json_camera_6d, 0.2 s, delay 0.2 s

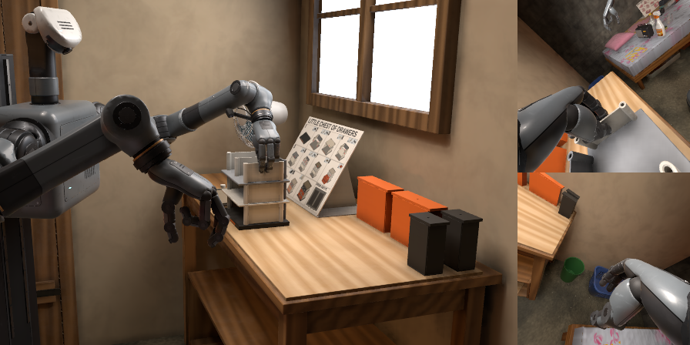R -110 105 942, -1 98 21, 100 3 -7, 50, tips 17 14 124, 27 80 125, 6 80 125, -13 40 67. L 12 -15 1604, 1 99 15, -29 -14 95, 0, tips 17 -40 124, 24 -56 125, 6 -55 124, -14 -43 57. Base. Camera 1262, 1 -98 -21
{"right": {"position": [-0.110, 0.105, 0.942], "rotation": [0.078, -0.209, 0.975, 0.997, 0.028, -0.074], "gripper": 0.050, "thumb": [0.017, 0.014, 0.124], "index": [0.027, 0.080, 0.125], "middle": [0.006, 0.080, 0.125], "ring": [-0.013, 0.040, 0.067]}, "left": {"position": [0.012, -0.015, 1.604], "rotation": [-0.956, 0.052, -0.288, -0.292, -0.144, 0.946], "gripper": 0.000, "thumb": [0.017, -0.040, 0.124], "index": [0.024, -0.056, 0.125], "middle": [0.006, -0.055, 0.124], "ring": [-0.014, -0.043, 0.057]}, "base": [0.000, 0.000, 0.000]}

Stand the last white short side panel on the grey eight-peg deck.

{"right": {"position": [-0.110, 0.105, 0.942], "rotation": [0.078, -0.209, 0.975, 0.997, 0.028, -0.074], "gripper": 0.050, "thumb": [0.017, 0.014, 0.124], "index": [0.027, 0.080, 0.125], "middle": [0.006, 0.080, 0.124], "ring": [-0.013, 0.040, 0.067]}, "left": {"position": [0.012, -0.015, 1.604], "rotation": [-0.956, 0.050, -0.288, -0.292, -0.144, 0.945], "gripper": 0.005, "thumb": [0.017, -0.037, 0.124], "index": [0.024, -0.060, 0.125], "middle": [0.006, -0.060, 0.124], "ring": [-0.013, -0.043, 0.057]}, "base": [0.000, 0.000, 0.000]}
